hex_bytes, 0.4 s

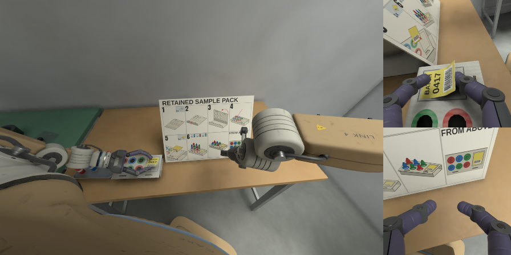R 172 442 281, 10 84 53, 99 -1 -17, 28, tips 0 -23 146, 0 22 146. L -188 509 278, 85 50 16, 8 17 -98, 30, tips 0 15 149, 0 -31 147. Base. Camera 568, 0 71 70, 100 0 0

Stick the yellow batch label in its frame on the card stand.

800800800800800800C5F800800800800800800800800800800800800D028007487B1800800800800800800
